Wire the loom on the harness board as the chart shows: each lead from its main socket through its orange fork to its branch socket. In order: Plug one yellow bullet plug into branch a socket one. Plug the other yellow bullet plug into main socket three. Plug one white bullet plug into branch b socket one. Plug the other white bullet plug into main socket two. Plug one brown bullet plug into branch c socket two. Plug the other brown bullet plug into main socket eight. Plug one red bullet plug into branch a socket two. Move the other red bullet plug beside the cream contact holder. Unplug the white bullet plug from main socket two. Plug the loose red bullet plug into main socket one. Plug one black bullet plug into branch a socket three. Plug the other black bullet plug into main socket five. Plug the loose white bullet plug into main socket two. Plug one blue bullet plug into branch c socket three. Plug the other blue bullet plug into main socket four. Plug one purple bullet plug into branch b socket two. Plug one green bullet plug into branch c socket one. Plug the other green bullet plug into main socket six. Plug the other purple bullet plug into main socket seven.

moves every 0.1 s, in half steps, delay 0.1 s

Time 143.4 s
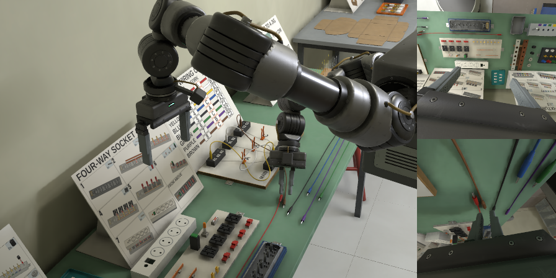C529 R545740585489580441598500481015e607669649 L469646494500600500439500421110e504573444

R502470506515500496500
R502470506515500496500
R502474506516500498500
R502480506512500499500
R501486504508500498500
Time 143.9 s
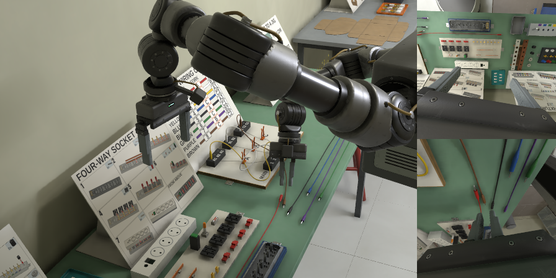C529 R545733587490587452598501481015e603663650 L469646494500600500439500421110e504573444

hold
hold
hold
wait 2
R500506500496500501500
R499512498492500502500
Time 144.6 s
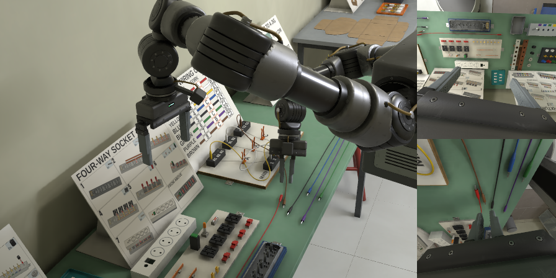C529 R545732587491588454598500481015e603662650 L469646494500600500439500421110e504573444

R499524498484500502500
R497532497478500504500
R496540495478502504500
R495544491481502506500
R495542491487500504500
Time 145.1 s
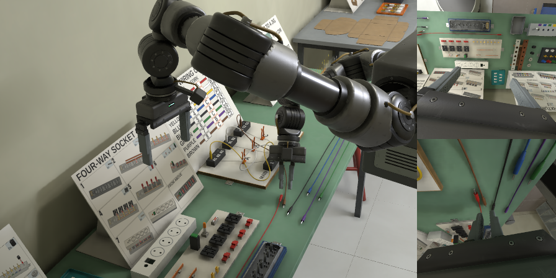C529 R544740586488580441598500480015e608670649 L469646494500600500439500421110e504573444

R497536490492500502500
R498528494
R499524496
R499514498
R502510501
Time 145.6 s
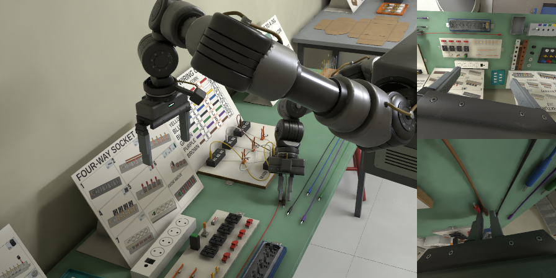C529 R543747584487576437598500481015e607674646 L469646494500600500439500421110e504573444

R502510501502500499485
R502510501501500498500
hold
hold
hold
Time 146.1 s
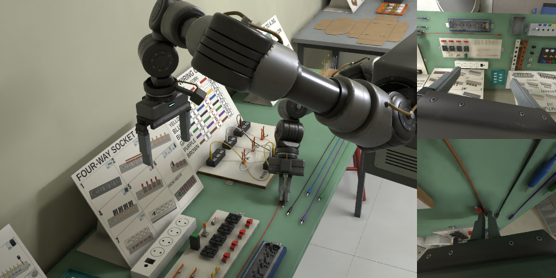C529 R543748584486576437598501480008e608674646 L469646494500600500439500421110e504573444

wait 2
R504504501
R504498501
R505490503
R505480509502498501500
R505472517505494505500
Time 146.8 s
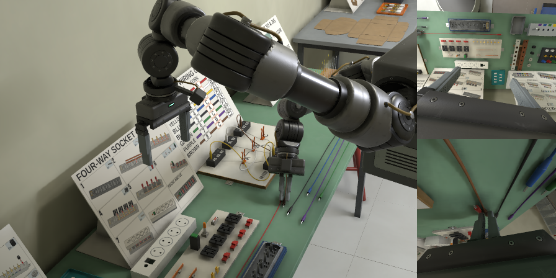C529 R544746585488577437598500481008e608673647 L469646494500600500439500421110e504573444

R507468525510492505500
R511464532513490509500
R514460542515486510500
R517462551518484512500
R520460561521482515500
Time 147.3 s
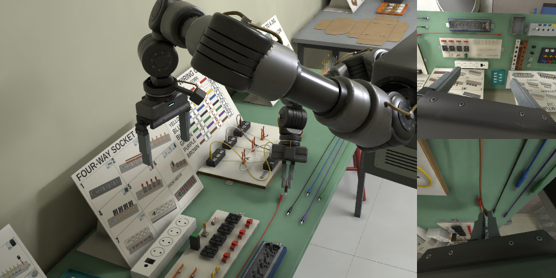C529 R546737593487582445599509490008e611665654 L469646494500600500439500421110e504573444

R521458567523480516500
R522454571525478516500
R523446573525478516500e528436540
R524438570526478518500
R524432568526478518500
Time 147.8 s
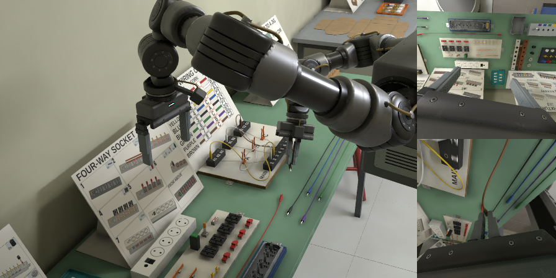C529 R552725611483590461597523512008e619650665 L469646494500600500439500421110e504573444

R524424568525478516500
R522416569525478516500
R522412569525478516500
R523414566525478516500e546418524
R526416568525478516500e550416521
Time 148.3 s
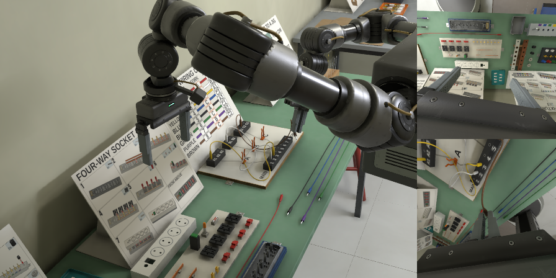C529 R558704628475594478587532536008e630633672 L469646494500600500439500421110e504573444

R524420568526478518500e557432519
R526426568526478518500e564440513
R526432568526478518500e567440508
R526436569526478518500
R526444568525478516500
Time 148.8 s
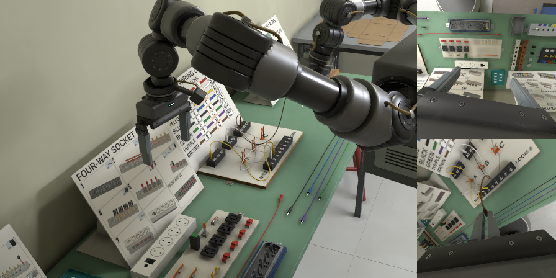C529 R564685646463593493573533560008e647617675 L469646494500600500439500421110e504573444

R526446569526478518500
R527452573528478517500
R530458575528478517500
R531464579526478518500
R532470582526478519500
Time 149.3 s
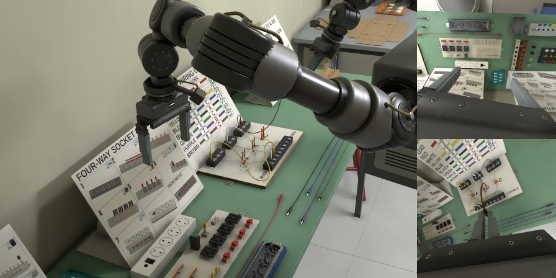C529 R571672664449586506554526580008e667616675 L469646494500600500439500421110e504573444

R534478588526478519500
R537484591526478519500
R537490593526478518500
R537494591525480516500
R533498584523482514500
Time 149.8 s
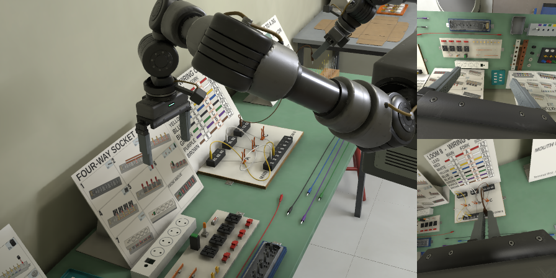C529 R580668688434574512533513593008e688621670 L469646494500600500439500421110e504573444

R530500575520484513500
R526502561516486512500
R520500548513490509500
R514500534510494505500
R509500523507496504500
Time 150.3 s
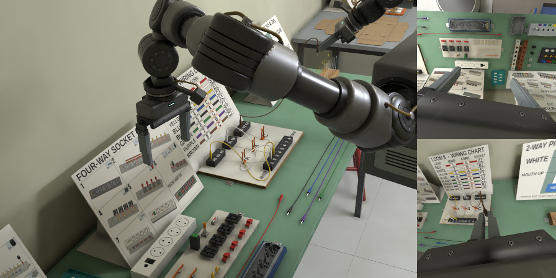C529 R587668704426566514520502598008e695624668 L469646494500600500439500421110e504573444

hold
hold
hold
hold
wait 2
R502504506
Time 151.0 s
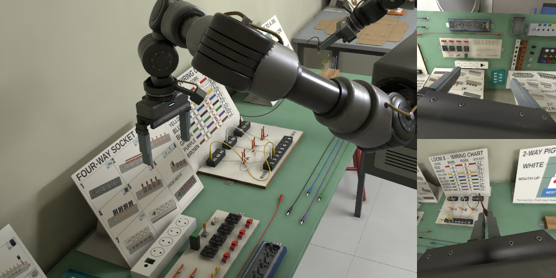C529 R588668706425564515519500598008e695624667 L469646494500600500439500421110e504573444

R503510510
R505522517
R509530523
R510540526
R510548526
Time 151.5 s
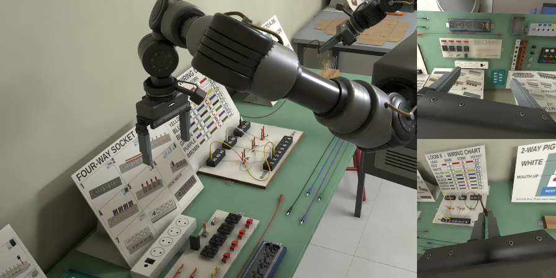C529 R589674711425564515519500598008e695625668 L469646494500600500439500421110e504573444

R509552523
R505552517
R504552513
R503550512
R505544509e491506505
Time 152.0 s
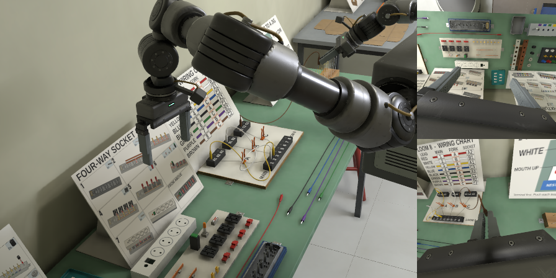C529 R590688715425564515519500598008e692629668 L469646494500600500439500421110e504573444

R505536509e491502505
R504526507
R501518504
hold
R500502500
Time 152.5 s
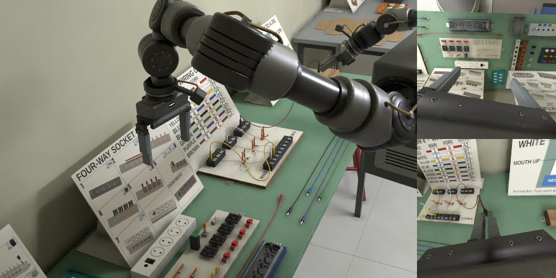C529 R591694717425564515519500598008e691630669 L469646494500600500439500421110e504573444

hold
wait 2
R496508501
R488518503498504501500
R479532506498508501500
R473542508500512500500
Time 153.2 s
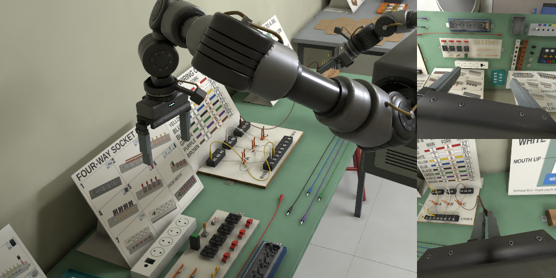C529 R589697718425564516522501598008e688631670 L469646494500600500439500421110e504573444

R462552498502514499500
R456554485502516499500
R451550466500516500500
R448542448500516500500
R447532430500514500500
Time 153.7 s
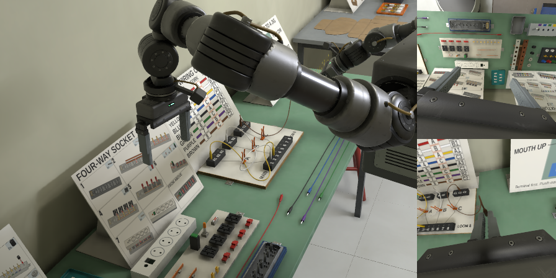C529 R577710712428564526534500594008e680638672 L469646494500600500439500421110e504573444

R447524415500512500500
R448518407501510502500
R450516406500508500500e462520505
R451520410500506500500e454520505
R452526412500504500500
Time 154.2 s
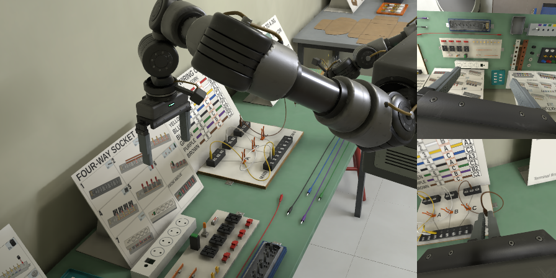C529 R564716689431564532542500591008e670643673 L469646494500600500439500421110e504573444

R457534423
R465540435
R474544453
R483546470
R489542484
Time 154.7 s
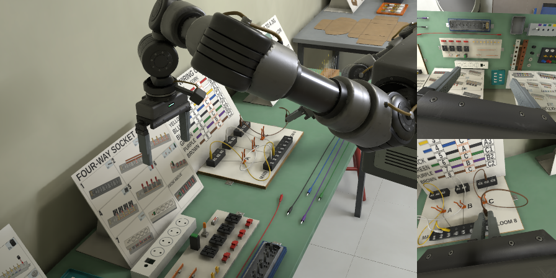C529 R556726674431564533543500590008e660653672 L469646494500600500439500421110e504573444

R494536493
R499530496
R500526500
R502520499
R500516500
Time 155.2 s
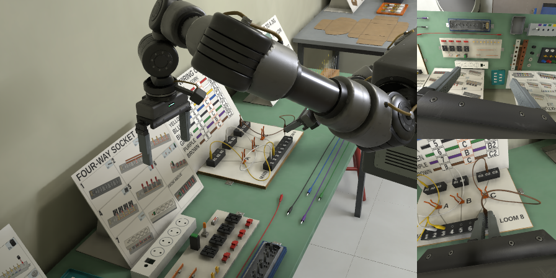C529 R555734673431564533543500590008e658658670 L469646494500600500439500421110e504573444

R500514500
R500514500
R500510500
R502512499
hold
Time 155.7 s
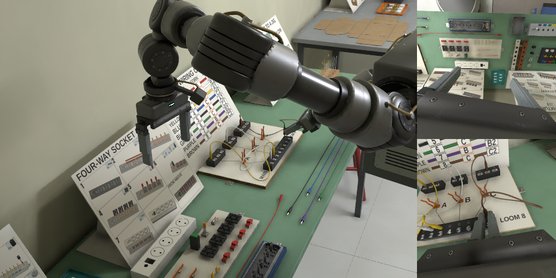C529 R555735674430563533543500590008e657659669 L469646494500600500439500421110e504573444

R502514499
hold
hold
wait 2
R504512499
R504504499
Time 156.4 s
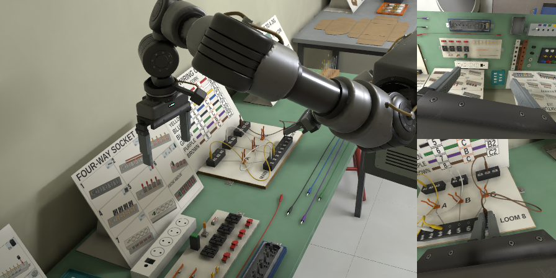C529 R555735674430563534543500590008e657660669 L469646494500600500439500421110e504573444

R504496499
R502490501
R501488502
R500492500
hold
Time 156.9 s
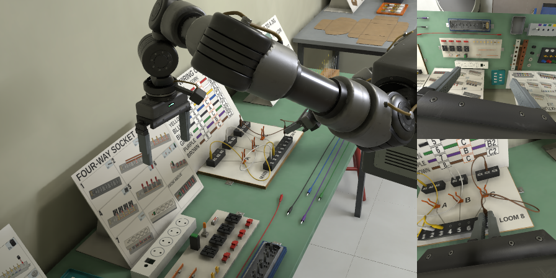C529 R555734674431564533543500590008e658658670 L469646494500600500439500421110e504573444

R499500498
R500504500
R500508500
R500510500
R499512498
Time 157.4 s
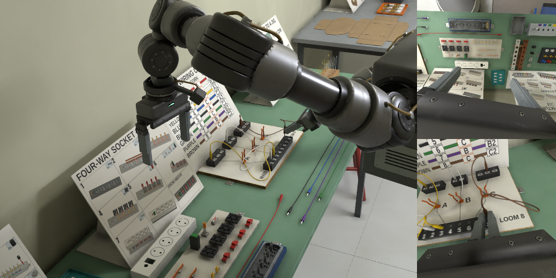C529 R555735673431564533543500590008e658659670 L469646494500600500439500421110e504573444

R500512500
hold
hold
hold
R502502499e495492504
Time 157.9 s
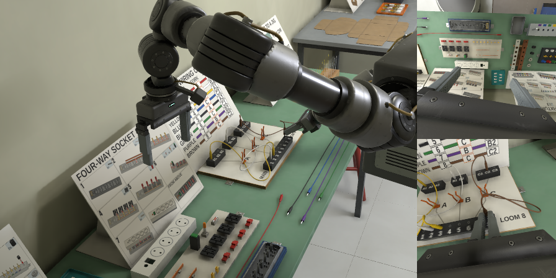C529 R555735673430563533543500590008e658659669 L469646494500600500439500421110e504573444

R502496499
R501490502
R501488502
R502490499
R505496496
